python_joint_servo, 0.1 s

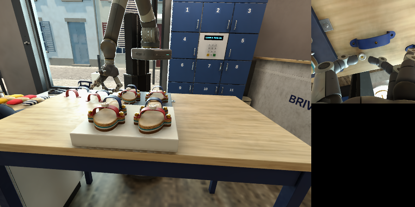R joints 58 41 -25 132 49 17 19, 95 -384 17, -7 -3 -100, -89 -44 7, 26, tips 0 -26 158, 30 122 159, 0 23 160, -30 123 159. Torso joints 853. Base. Camera 932 -823 284, -65 67 -36, 71 70 3
arm.servo_j([1.015, 0.713, -0.440, 2.302, 0.857, 0.303, 0.337])
arm.gripper.move(0.026)
arm.move_thumb(0.000, -0.026, 0.158)
arm.move_index(0.030, 0.122, 0.159)
arm.move_middle(0.000, 0.023, 0.160)
arm.move_ring(-0.030, 0.123, 0.159)
torso.move(0.853)
base.move(0.000, 0.000, 0.000)

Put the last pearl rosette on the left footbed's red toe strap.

arm.servo_j([1.039, 0.725, -0.413, 2.297, 0.880, 0.283, 0.325])
arm.move_thumb(0.000, -0.025, 0.158)
arm.move_index(0.030, 0.126, 0.156)
arm.move_ring(-0.030, 0.125, 0.156)
